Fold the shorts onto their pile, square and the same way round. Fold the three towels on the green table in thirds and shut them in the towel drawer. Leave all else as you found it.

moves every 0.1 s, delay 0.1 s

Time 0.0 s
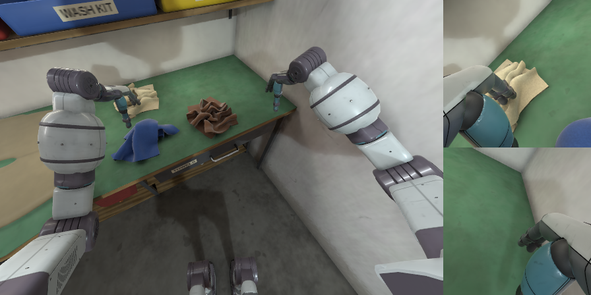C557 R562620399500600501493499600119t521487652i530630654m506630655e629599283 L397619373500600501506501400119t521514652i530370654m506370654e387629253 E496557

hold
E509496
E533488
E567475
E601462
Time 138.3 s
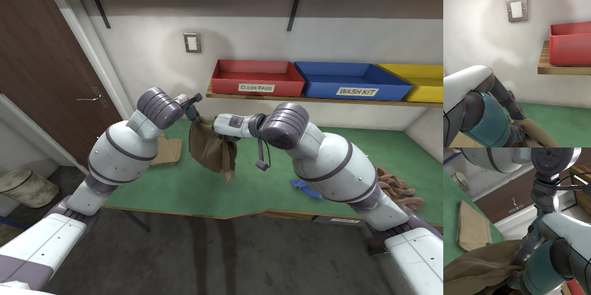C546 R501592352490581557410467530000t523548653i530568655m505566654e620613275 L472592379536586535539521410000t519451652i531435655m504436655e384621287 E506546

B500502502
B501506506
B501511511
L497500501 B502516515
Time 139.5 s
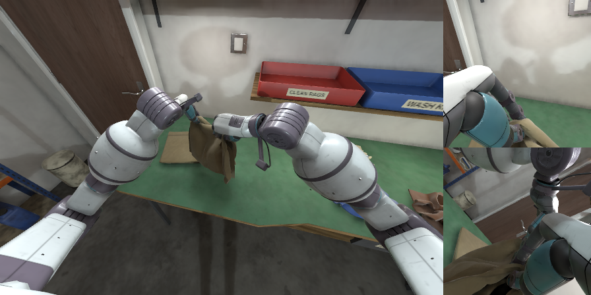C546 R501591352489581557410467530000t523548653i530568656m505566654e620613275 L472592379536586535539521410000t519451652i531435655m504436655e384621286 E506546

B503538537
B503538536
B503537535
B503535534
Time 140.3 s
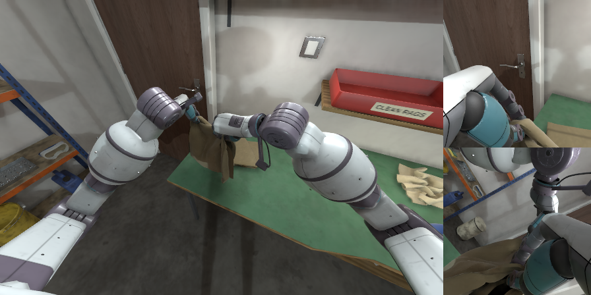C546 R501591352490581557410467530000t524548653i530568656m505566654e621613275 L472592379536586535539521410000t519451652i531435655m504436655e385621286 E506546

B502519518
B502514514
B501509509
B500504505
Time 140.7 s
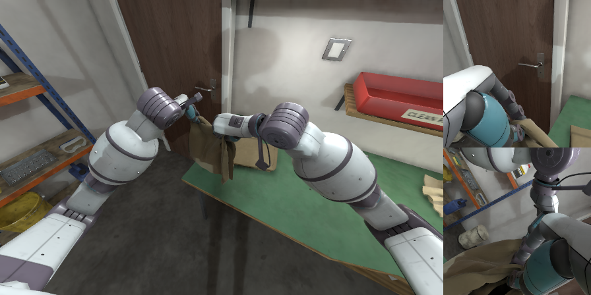C546 R501591352490581557410468530000t524548653i530569656m505566654e621613275 L472592379536586535539521410000t519451652i531435655m504436655e385621286 E506546

hold
hold
hold
hold
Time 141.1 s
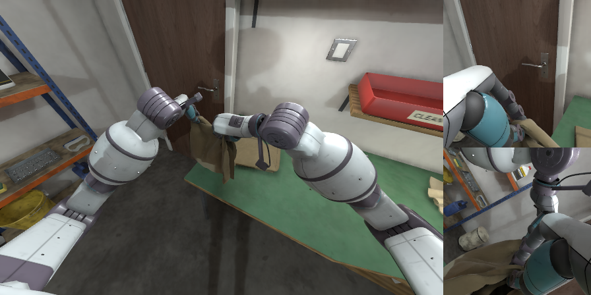C545 R501591352490581557410467530000t524548653i530569656m505566654e620613276 L472592379536586535539521410000t519451652i531435655m504436655e384621287 E506546

hold
hold
hold
hold
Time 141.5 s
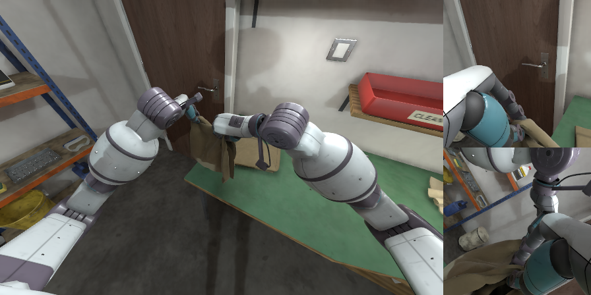C546 R501591352490581557410467530000t524548653i530569656m505566654e620613275 L472592379536586535539521410000t519451652i531435655m504436655e384621287 E506546

hold
hold
hold
hold
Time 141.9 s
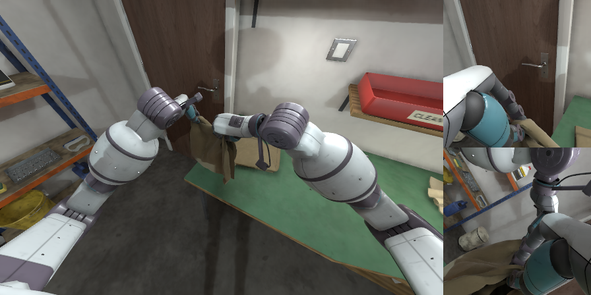C546 R501591352490581557410467530000t524548653i530569656m505566654e620613275 L472592379536586535539521410000t519451652i531435655m504436655e384621287 E506546

hold
hold
hold
hold
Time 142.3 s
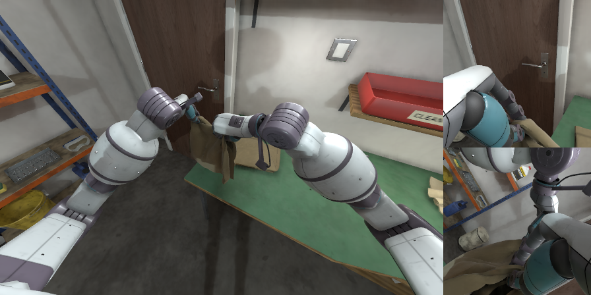C546 R501591352490581557410467530000t524548653i530569656m505566654e620613276 L472592379536586535539521410000t519451652i531435655m504436655e384621287 E506546

hold
hold
hold
hold
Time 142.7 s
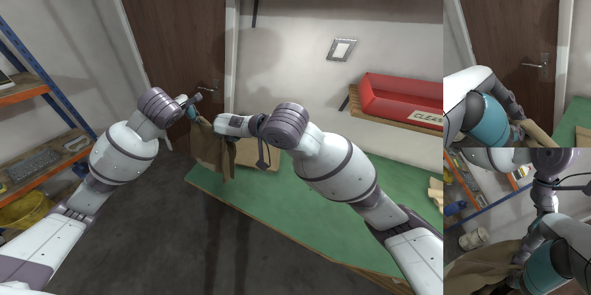C546 R501591352490581557410467530000t524548653i530569656m505566654e620613275 L472592379536586535539521410000t519451652i531435655m504436655e384621287 E506546

hold
hold
hold
hold
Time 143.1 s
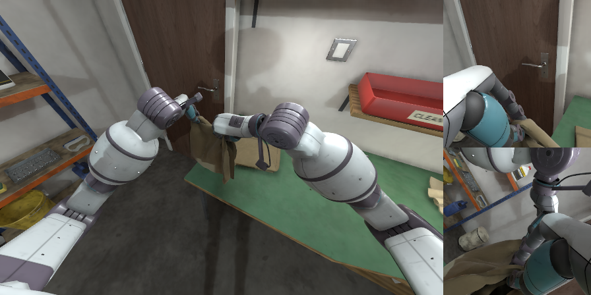C546 R501591352490581557410467530000t524548653i530569656m505566654e620613275 L472592379536586535539521410000t519451652i531435655m504436655e384621287 E506546

hold
hold
hold
hold
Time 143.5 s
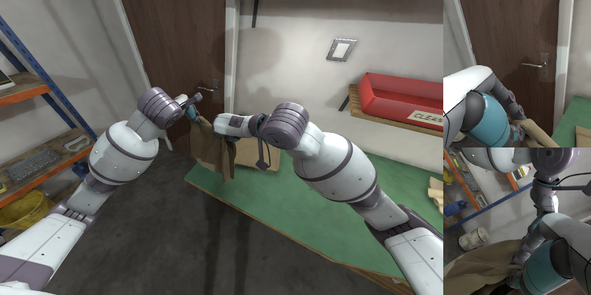C546 R501591352490581557410467530000t524548653i530569656m505566654e620613275 L472592379536586535539521410000t519451652i531435655m504436655e384621287 E506546

hold
hold
hold
hold
R505500504501499500500 L504499503501499500500
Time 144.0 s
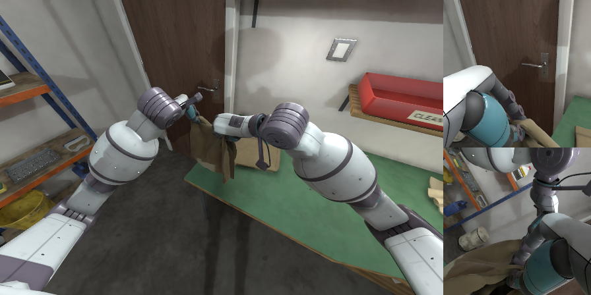C546 R501591352490581557410467530000t524548653i530569656m505566654e620613275 L472592379536586535539521410000t519451652i531435655m504436655e384621287 E506546

R511499509502499499500 L509499506502497499500
R518499514502498499500 L514499509502496499500
R522499517503498499500 L517499511503495499500
R523499519504498499500 L519499513503495499500
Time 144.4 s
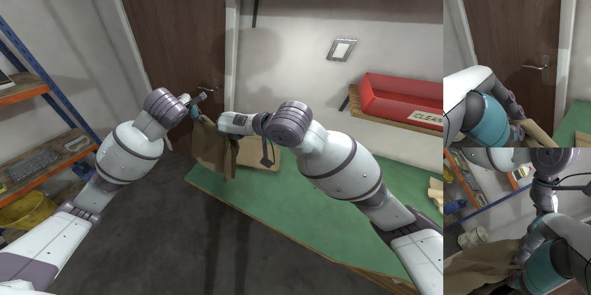C546 R505591355489580559410468528000t524548653i530569656m505566654e624611274 L475591382536585538542522412000t519451652i531435655m504436655e389622289 E506546

R523499519504498499500 L519499513503495499500
R522498520504497499500 L517498513504494499500
R522499520503497499500 L517499513504494499500
R522499519503498499500 L518500514503495499500e520501511
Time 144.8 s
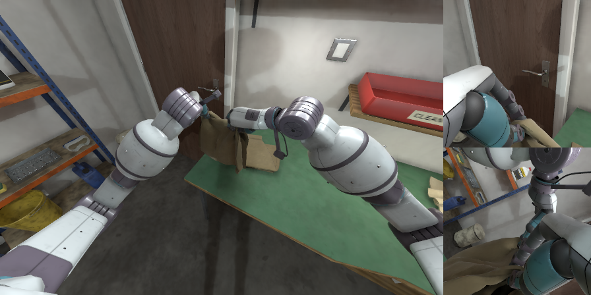C546 R514591363489577563408468523000t524548653i530569656m505566654e630606270 L483591387534583545549525417000t519451652i531435655m504436655e398624294 E506546

R522499520504498499500 L518499514503495499500e520499512
R521499520504498499500 L517499514504494499500
R521500520504497499500 L517500514504494499500
R521500521504497499500 L517499515504495499500
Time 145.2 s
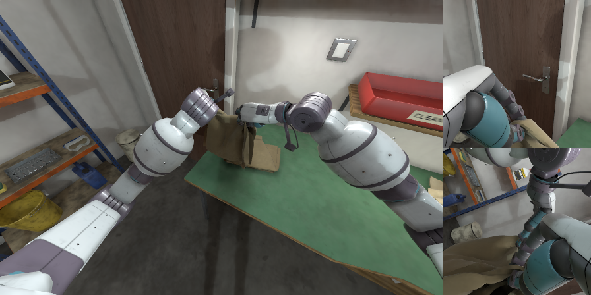C546 R523590372488574566407468518000t524548653i530569656m505566654e635602268 L490590394531580551556528422000t519451652i531435655m504436655e407624298 E506546

R521499521504498499500 L517499515503495499500
R520500521503498499500 L517501516503494499500
R519500521503498499500 L517500516504494499500e520498509
R519500522504498499500 L516500516504495499500
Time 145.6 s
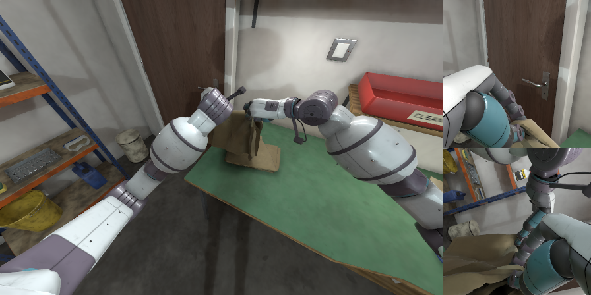C546 R532590381486571569406469513000t524548653i530569656m505566654e638598267 L497590401528577557562530428000t519451652i531435655m504436655e417624302 E506546

R518499522504498499500 L515500517504495499500
R518500522503499498500 L516501517503496498500
R517500522503500498500 L515500517503496498500
R517501523503501499500 L515500517503496498500e517495507
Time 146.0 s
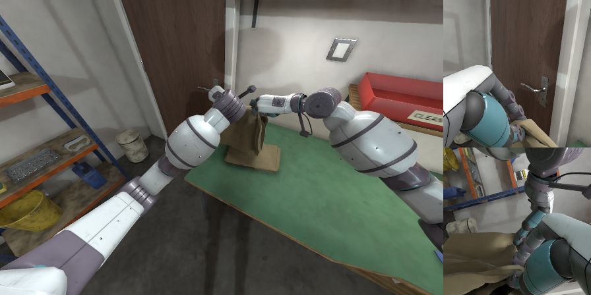C546 R540590391486568572405470509000t524548653i530569656m505566654e639596268 L504590408525574562568532434000t519451652i531435655m504436655e426623305 E506546

R517501523503501499500 L515501517503497498500
R518500523503501499500 L515501518503497498500
R518501523503501498500 L515501518503497498500
R517501523503502498500 L516501518503497498500
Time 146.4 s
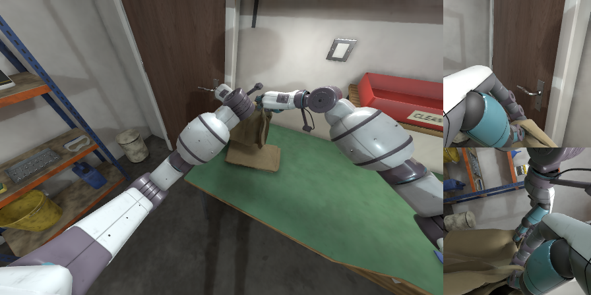C546 R547591401487565575405471509000t524548653i530569656m505566654e637596270 L510591416524571566572533439000t519451652i531435655m504436655e434622308 E506546

R515501521 L514501517503497498500
R510501513502501499500 L509501511
hold
hold
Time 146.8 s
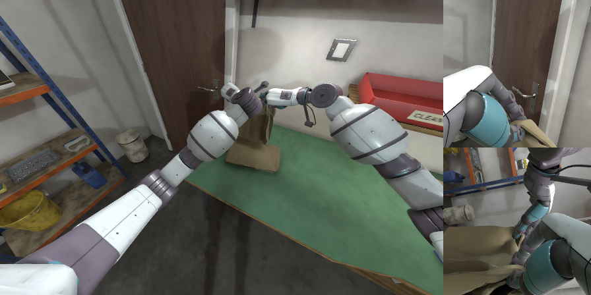C546 R553591409489563577404472509000t524548653i530569656m505566654e635596273 L516591423523568569575533442000t519451652i531435655m504436655e441620310 E506546

R499498498500500500500
R500499499
hold
hold
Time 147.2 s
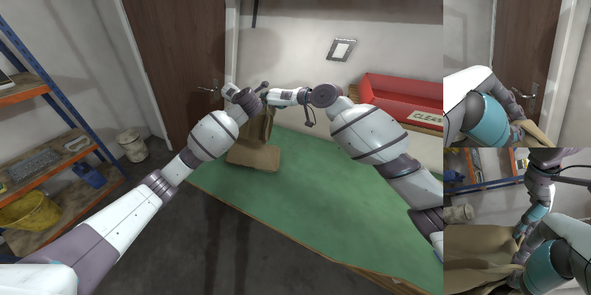C545 R553591409489563577404472509000t524548653i530569656m505566654e636596273 L516591423524568569575533442000t519451652i531435655m504436655e441620310 E506546

hold
hold
hold
hold
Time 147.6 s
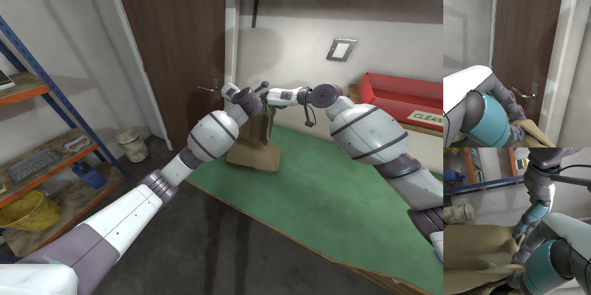C546 R553591409489563577404472509000t524548653i530569656m505566654e636596273 L516591423524568569575533442000t519451652i531435655m504436655e441620310 E506546

hold
hold
hold
hold
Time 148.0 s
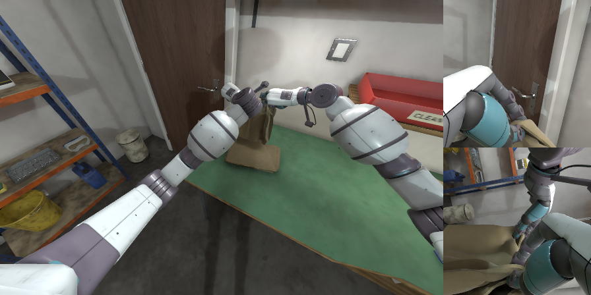C546 R553591409489563577404472509000t524548653i530569656m505566654e636596273 L516591423524568569575533442000t519451652i531435655m504436655e441620310 E506546

hold
hold
hold
hold
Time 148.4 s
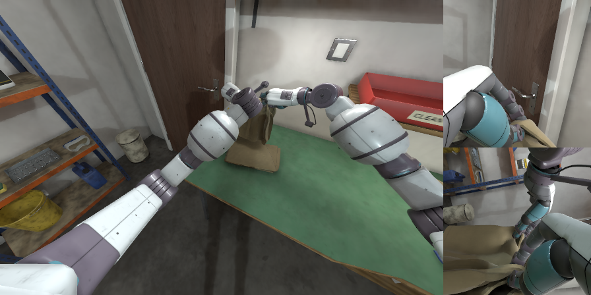C546 R553591409489563577404472509000t524548653i530569656m505566654e636596273 L516591423524568569575533442000t519451652i531435655m504436655e441620310 E506546

hold
hold
hold
hold
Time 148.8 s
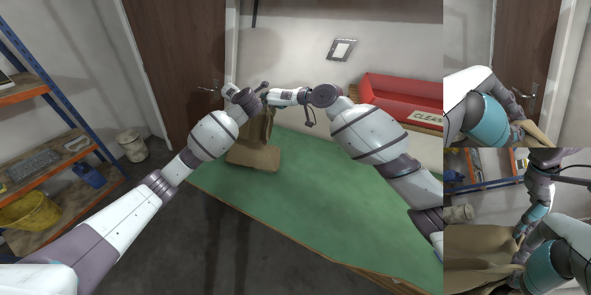C546 R553591409489563577404472509000t524548653i530569656m505566654e636596273 L516591423524568569575533442000t519451652i531435655m504436655e441620310 E506546

hold
hold
hold
hold
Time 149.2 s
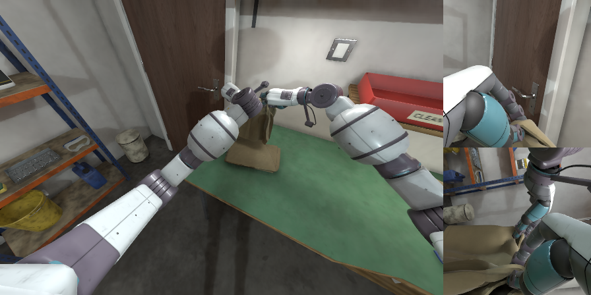C546 R553591409489563577404472509000t524548653i530569656m505566654e636596273 L516591423524568569575533442000t519451652i531435655m504436655e441620310 E506546

hold
hold
hold
hold
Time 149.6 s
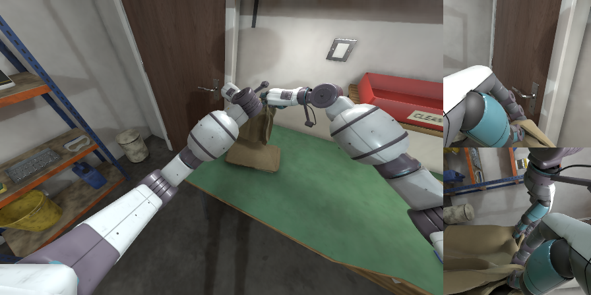C546 R553591409489563577404472509000t524548653i530569656m505566654e636596273 L516591423524568569575533442000t519451652i531435655m504436655e441620310 E506546

hold
hold
hold
hold
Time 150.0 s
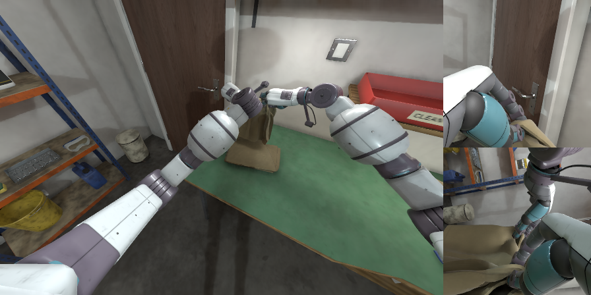C546 R553591409489563577404472509000t524549653i530569656m505566654e636596273 L516591423524568569575533442000t519451652i531435655m504436655e441620310 E506546

hold
hold
hold
R507500510501500500500 L506501508501498500500e506495505
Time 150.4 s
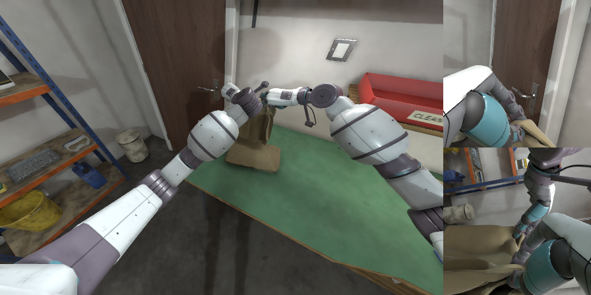C546 R553591409489563577404472509000t524549653i530569656m505566654e636596273 L516591423524568569575533442000t519451652i531435655m504436655e441620310 E506546

R515501520503501499500 L512502517502497499500e514491508
R518503525503501499500 L516503521502497498500
R517503525503501499500 L516504521502497498500
R516502524503501499500 L515502520503497498500
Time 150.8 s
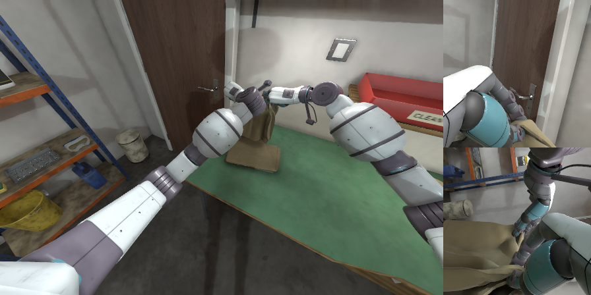C546 R558592416490561579404473509000t524549653i530569656m505566654e634596276 L520592429522566571577533445000t519451652i531435655m504436655e446617313 E506546

R516501523503501498500 L514501519503497498500
R514501521503501498500 L513502518502497498500
R512501519 L511502516502498499500e515490506
R509501514501501499500 L508502512502498499500e509492505
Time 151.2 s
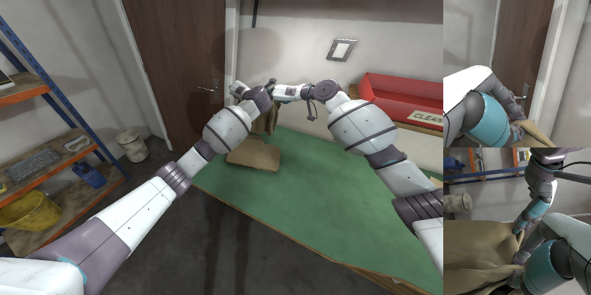C546 R565593426492558581404474509000t524549653i530569656m505566654e630596280 L526592437521564574580532450000t519451652i531435655m504436655e456614315 E506546

R506501510501501499500 L505502508
R503500505 L502500504
hold
hold
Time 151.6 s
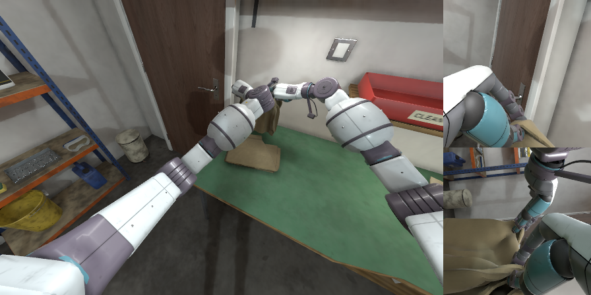C546 R568593431493557582404475509000t524549653i530569656m505566654e627596283 L529593441520562576582532452000t519451652i531435655m504436655e459611316 E506546

hold
L500500500
hold
hold
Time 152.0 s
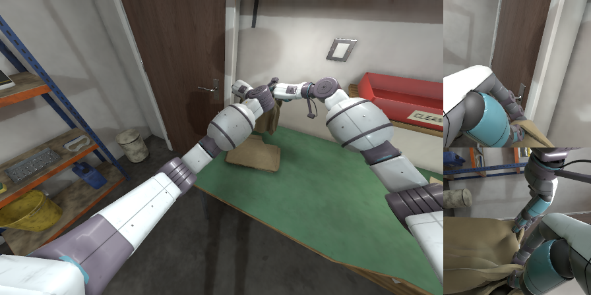C546 R568593431493557582404475509000t524549653i530569656m505566654e627596283 L529593441520562576582532452000t519451652i531435655m504436655e459611316 E506546

hold
hold
hold
hold
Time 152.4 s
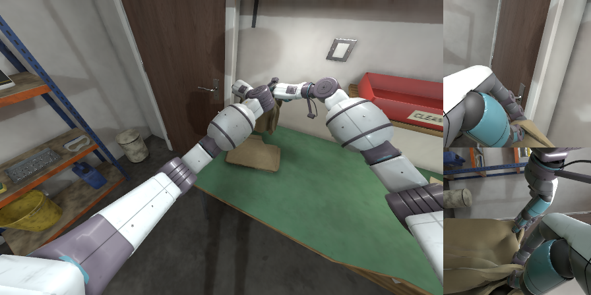C546 R568593431493557582404475509000t524549653i530569656m505566654e627596283 L529593441520562576582532452000t519451652i531435655m504436655e459611316 E506546

hold
hold
hold
hold
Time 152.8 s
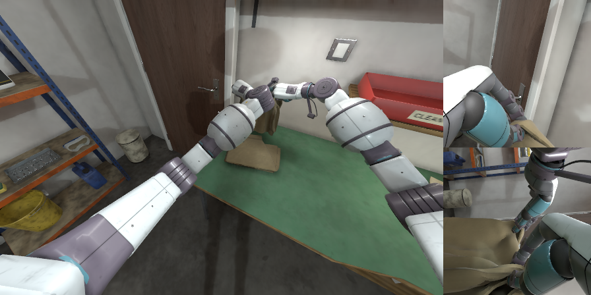C546 R568593431493557582404475509000t524549653i530569656m505566654e627596283 L529593441520562576581532452000t519451652i531435655m504436655e459611316 E506546

hold
hold
hold
hold
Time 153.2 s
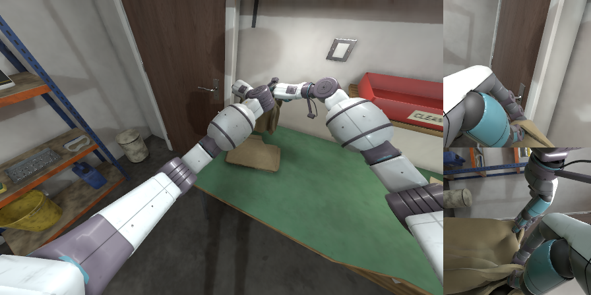C546 R568593431493557582404475509000t524549653i530569656m505566654e627596283 L529593441520562576582532452000t519451652i531435655m504436655e459611316 E506546

hold
hold
hold
hold
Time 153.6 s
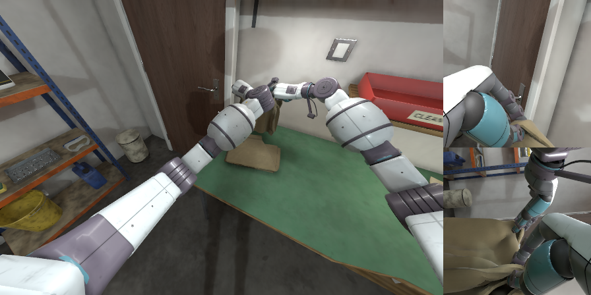C546 R568593431493557582404475509000t524549653i530569656m505566654e627596283 L529593441520562576582532452000t519451652i531435655m504436655e459611316 E506546

hold
hold
hold
hold
